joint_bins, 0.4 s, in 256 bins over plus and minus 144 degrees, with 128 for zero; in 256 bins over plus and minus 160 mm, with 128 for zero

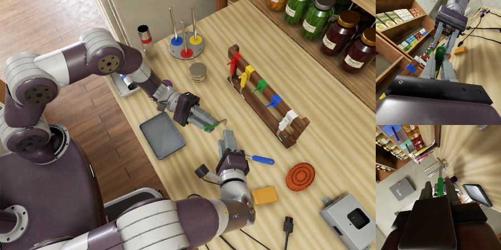R joints 2 38 31 83 -83 -66 137, 546 1 144, 31 90 -30, -40 -17 -90, 35. L joints 11 41 44 81 -72 -89 139, 525 63 141, 47 -88 6, -49 -32 -81, 18. Torso joints 715. Camera 398 -247 831, 8 44 -89, 92 -38 -10

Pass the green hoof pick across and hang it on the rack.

132 128 129 127 131 125 120 95 122 126 130 135 153 126 136 0 128
